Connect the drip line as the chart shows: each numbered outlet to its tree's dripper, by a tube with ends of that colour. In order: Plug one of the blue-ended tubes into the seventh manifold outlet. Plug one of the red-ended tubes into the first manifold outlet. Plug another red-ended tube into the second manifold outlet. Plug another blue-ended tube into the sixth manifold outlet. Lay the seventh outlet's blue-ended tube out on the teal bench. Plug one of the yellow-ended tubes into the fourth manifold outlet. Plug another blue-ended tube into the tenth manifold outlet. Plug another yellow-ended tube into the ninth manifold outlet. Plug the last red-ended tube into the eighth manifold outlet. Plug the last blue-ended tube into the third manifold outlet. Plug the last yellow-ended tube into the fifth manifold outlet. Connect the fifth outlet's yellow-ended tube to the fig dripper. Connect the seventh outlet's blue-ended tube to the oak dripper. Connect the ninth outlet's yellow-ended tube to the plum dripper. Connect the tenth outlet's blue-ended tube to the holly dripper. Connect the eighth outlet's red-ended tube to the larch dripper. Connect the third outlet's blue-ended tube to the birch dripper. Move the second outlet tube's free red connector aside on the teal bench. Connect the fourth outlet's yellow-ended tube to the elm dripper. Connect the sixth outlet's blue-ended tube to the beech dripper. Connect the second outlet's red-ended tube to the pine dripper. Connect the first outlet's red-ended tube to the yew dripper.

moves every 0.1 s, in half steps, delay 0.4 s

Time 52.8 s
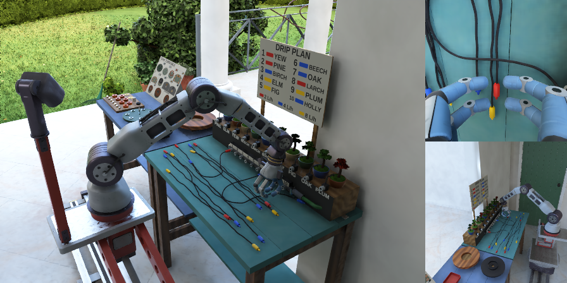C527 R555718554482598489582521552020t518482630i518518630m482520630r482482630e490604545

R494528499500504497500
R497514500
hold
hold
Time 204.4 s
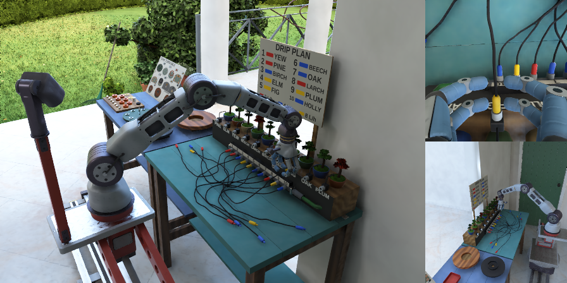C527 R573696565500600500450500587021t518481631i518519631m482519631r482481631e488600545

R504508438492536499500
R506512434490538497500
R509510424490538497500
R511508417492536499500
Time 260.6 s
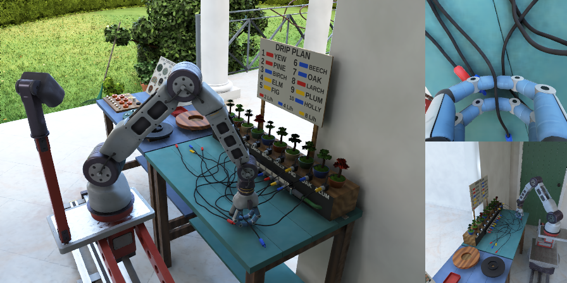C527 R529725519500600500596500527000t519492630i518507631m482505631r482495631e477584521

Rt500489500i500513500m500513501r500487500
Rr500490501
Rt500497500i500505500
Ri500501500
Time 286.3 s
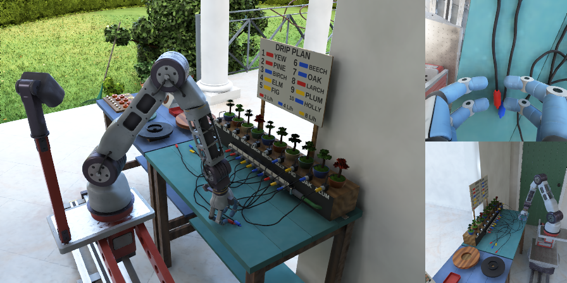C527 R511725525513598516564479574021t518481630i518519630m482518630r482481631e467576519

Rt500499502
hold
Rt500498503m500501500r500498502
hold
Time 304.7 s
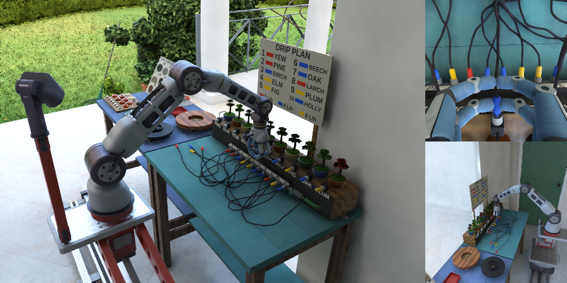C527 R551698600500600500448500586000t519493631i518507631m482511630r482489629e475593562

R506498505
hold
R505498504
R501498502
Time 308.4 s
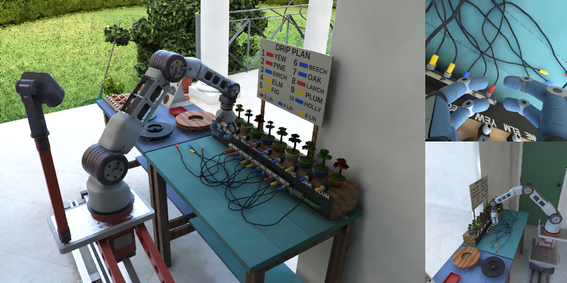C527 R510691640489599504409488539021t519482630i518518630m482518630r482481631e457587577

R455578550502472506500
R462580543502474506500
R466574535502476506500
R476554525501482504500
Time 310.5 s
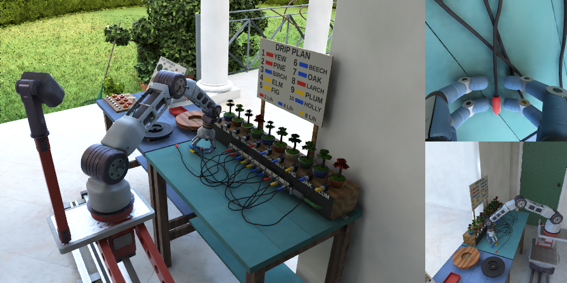C527 R486728666479598499402479495020t519482630i518518630m482518630r482482630e455613603

R497504500t500500501i500499500m500498500r500500501
Rt500504501i500496500m500495500r500504501
hold
Ri500496500m500495500r500504501
Rt500503501i500496501m500495501r500504501
Ri500496500m500495500r500504500
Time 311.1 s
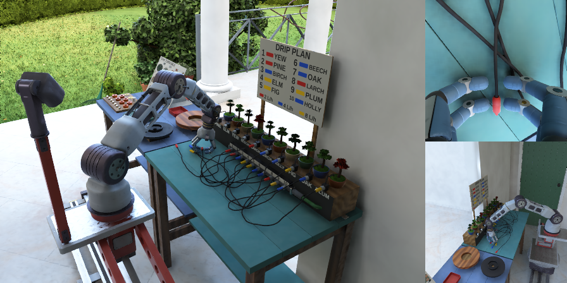C527 R486728666480598499402480494020t519482630i518518630m482518630r482482630e455613603

Rt500503500i500495500m500500499r500500501
Rt500503500i500495500m500501499r500499500
R500504500t500504500i500495500
Rt500504500i500495500
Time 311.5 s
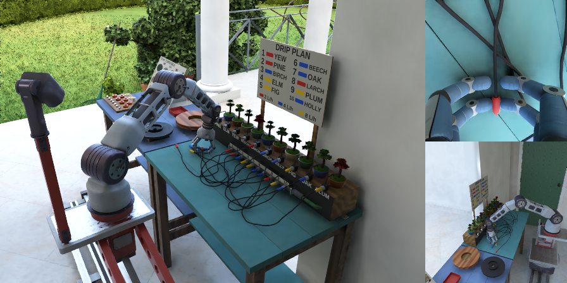C527 R486728666480598499402480494011t519487630i518514630m482513631r482487630e455613603

Rt500504500i500495500
Rt500504500i500494500
Rt500502498i500495497m500495498r500503499
Rt500508494i500486490m500486492r500513493
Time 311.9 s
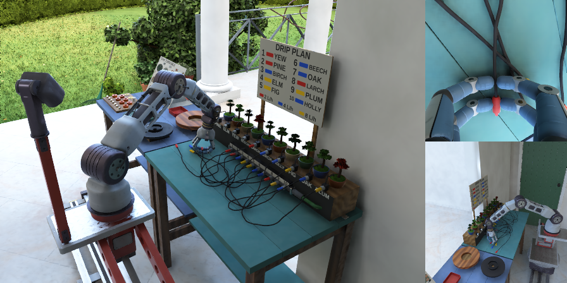C527 R486728666480598499402480494002t519491630i518508631m482513631r482487630e455613603

Rt500514490i500478483m500478486r500521487
Rt500516488i500476481m500478484r500522485
R499502498t500515489i500477482
R500492500
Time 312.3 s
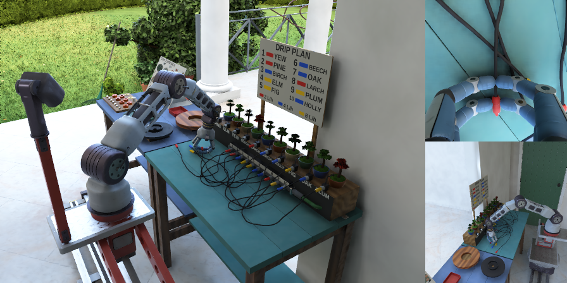C527 R486728666480598499402480494000t519492631i518507632m482513631r482487630e455613603

R500478500m500479485r500523485
R500454500
R493438498500498500500
R474442489500488497500
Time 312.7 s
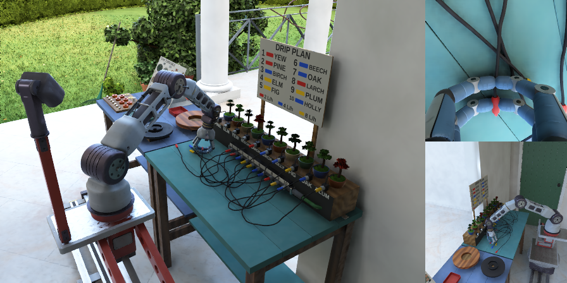C527 R486728666480598499402480494000t519493630i518506630m482510629r482488629e455613603

R453456477501478494500
R440476469501472492500
R433492467500468490500
R430502465502466489500
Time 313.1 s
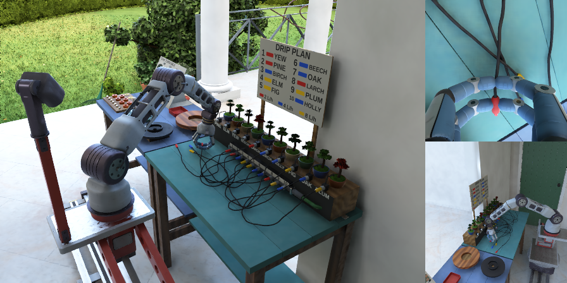C527 R486720666480598499402480494000t519493630i518506630m482510629r482488630e453608600

R430502465503466490500
R431502464504466492500
R430504465504466492500
R431502464506468491500
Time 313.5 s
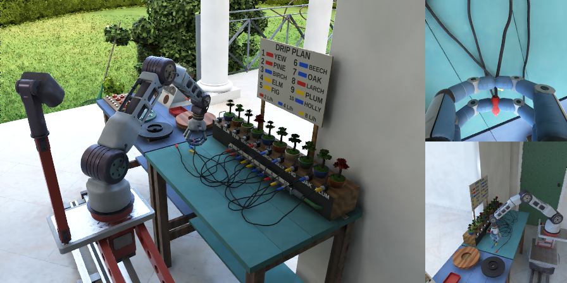C527 R474714660486599496404485475000t519493630i518506630m482510629r482488630e444596597

R433506467504468492500
R444520471504472492500
R457536479504480495500
R476544488502490499500
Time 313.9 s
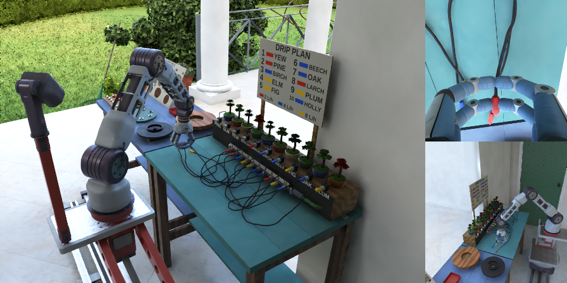C527 R459714652494600497413493451000t519493630i518506630m482510629r482488630e434586593

R492546496500496500500
R499538498
R500528500
R500516500
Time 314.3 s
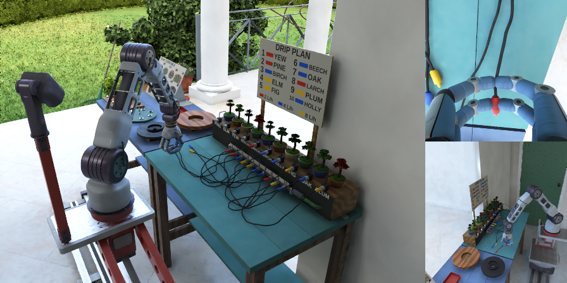C527 R448719647500600500424500435000t519493630i518506630m482510629r482488630e427582591

hold
hold
hold
Rt500513491i500480485m500481488r500520487
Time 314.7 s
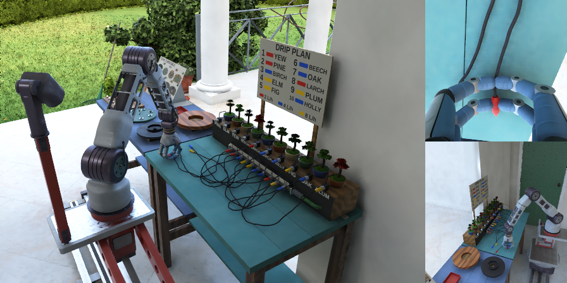C527 R447727646500600500425500433000t519493630i518506630m482510629r482488630e428587595

Rt500503496i500492493m500491495r500511494
Rt500493499i500507499m500504500r500498499
Rt500489500i500513500m500508501r500493500
Rt500489501i500514501m500509501r500492501
Ri500509501
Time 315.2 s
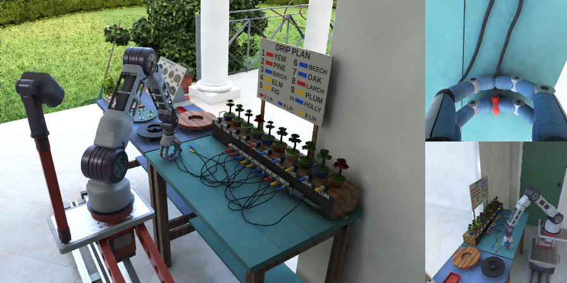C527 R447727646500600500425500434000t519493630i518506630m482510629r482488630e428587596

Rt500498501i500503501m500503501r500498501
Rm500500501
Rt500501500i500499500m500499500
hold
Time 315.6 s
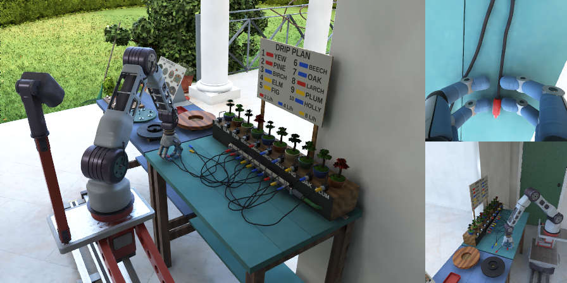C527 R447727646500600500425500434017t519483630i518516630m482516630r482483630e428587596

hold
R500486500
R504472502
R524460512501498494500
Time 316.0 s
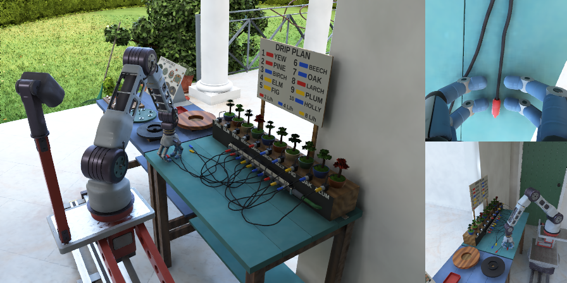C527 R447727646500600500425500434022t519481631i518519631m482519631r482481631e428587596

R549456523504494489500
R575468534505490484500
R591486542507490480500
R592498544507490480500
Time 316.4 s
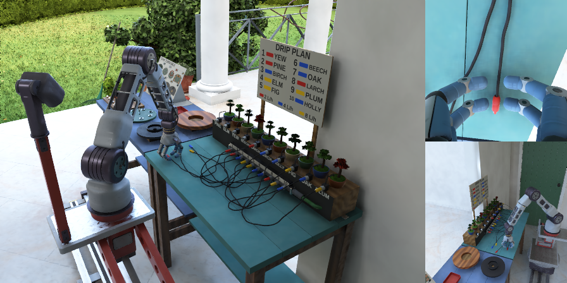C527 R447725646500600500425500434021t519481630i518519631m482519631r482481631e428585594

R583498538507490480500
R561498529505492484500
R539498519503496490500
R519500509502498496500
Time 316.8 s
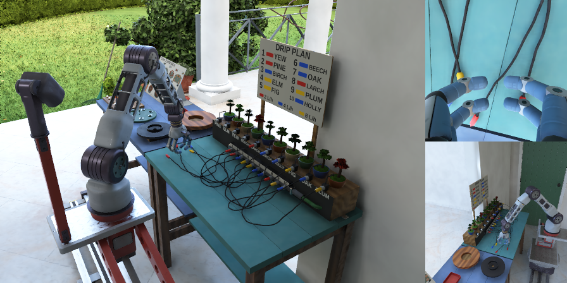C527 R462718653511599504430510429021t519481630i518518631m482519631r482481631e431585593

hold
hold
hold
R501508502500502497500
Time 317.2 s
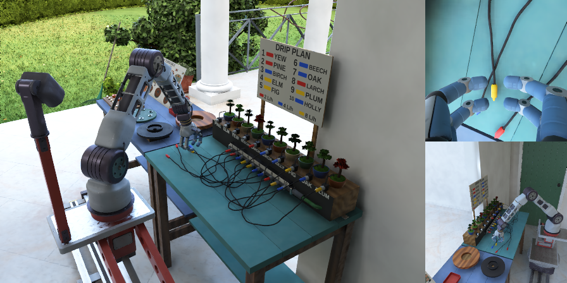C527 R476718659521598508435520426021t519481630i518518631m482519631r482481631e435589595

R502520503499506498500
R504534505499508498500
R504542505499508498500
R501538502
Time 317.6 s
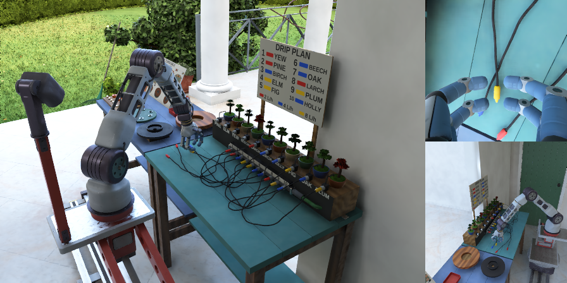C527 R476718659521597508436521426021t519481630i518518631m482519631r482481631e435589595

R500526500500502500500
R500512500
hold
R501504502
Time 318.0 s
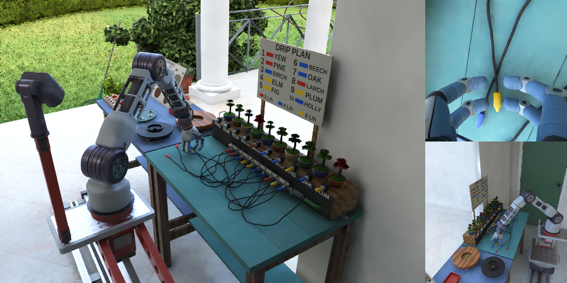C527 R477725660523597506432521430021t519481630i518518631m482519631r482481631e436593598

Rm500502502
Rt500501500i500498500m500500502r500502500
Rt500505500i500495500m500497502r500505500
Ri500495500r500505500
Rt500504500i500495500m500496501r500505500
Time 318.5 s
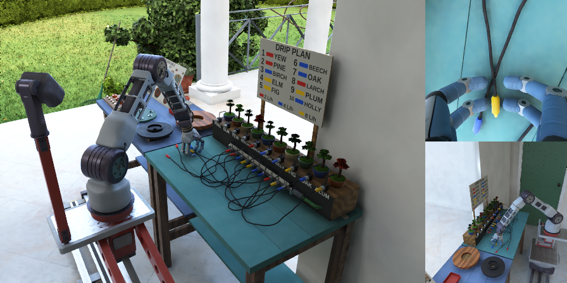C527 R477727660523597506432520430021t519481630i518518631m482517629r482481631e437595600

Rt500503500i500495500m500496501r500505500
Rt500503500i500495500m500496501r500505500
Rt500503500i500495500m500499501r500500499
Rt500504501i500495500m500501501r500500499
Rt500504500i500495500
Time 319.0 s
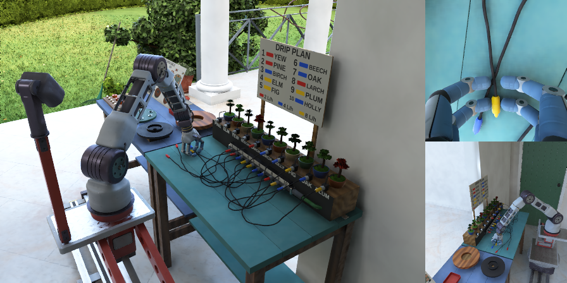C527 R477727660522597506432520430012t519486630i518514631m482514630r482486631e437595600

Rt500504500
Rt500504500i500496500
Rt500504500i500494500
Rt500500499i500497499
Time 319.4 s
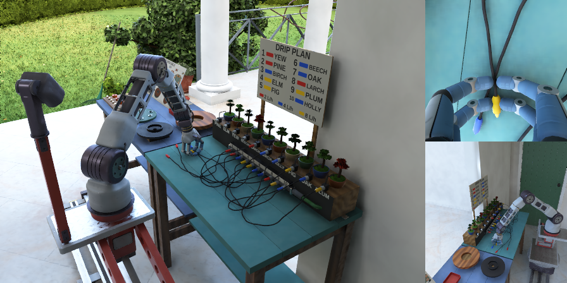C527 R477727660523597506432520430002t519490631i518508631m482512630r482487631e437595600

Rt500506495i500489493m500491496r500510495
Rt500512491i500481485m500482490r500518489
Rt500517487i500476479m500477484r500523483
R500502500i500476480m500478485r500523484
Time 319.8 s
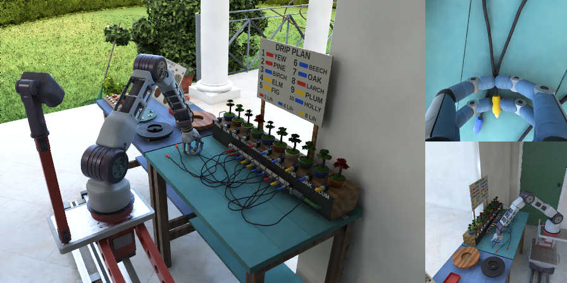C527 R477727660523597506432521430000t519492632i518506632m482513630r482487631e437595600

R500494500t499514489i500479482
R503484500
R508468507
R511460512
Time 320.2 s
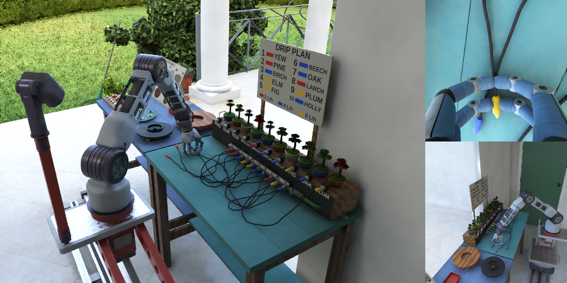C527 R477727660523597506432520430000t519494630i518502630m482512630r482488630e437595600

R511466512
R509478508t501515489
R506490505
hold
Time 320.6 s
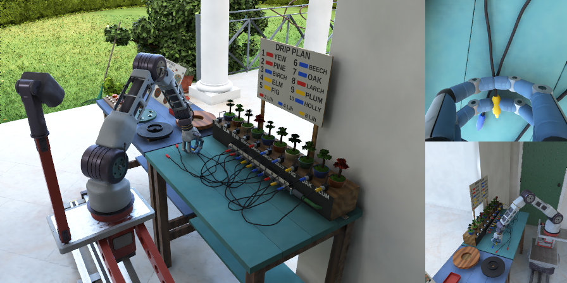C527 R478724661523597506432521430000t518494630i518503630m482512630r482489630e436594599

R500500500t500513490i500480484m500480487r500521486
Rt500508494i500486490m500485492r500515491
R500498500t500504496i500492494m500491495r500510495
R497488500500502500500t500499499i500499499m500497499r500503499
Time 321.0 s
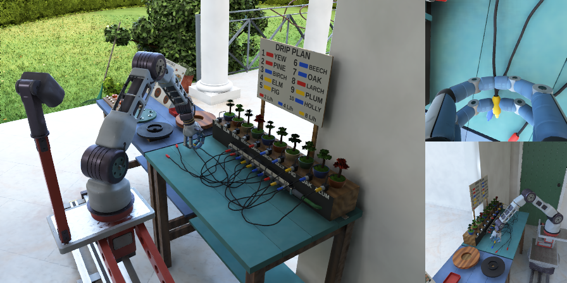C527 R480719663523597507432521430000t519494630i518503630m482512630r482489630e436592597

R496476498500504500500i500500499
R497466500498514501500t500500499i500500499
R502464503498524501500
R508472504498532504500
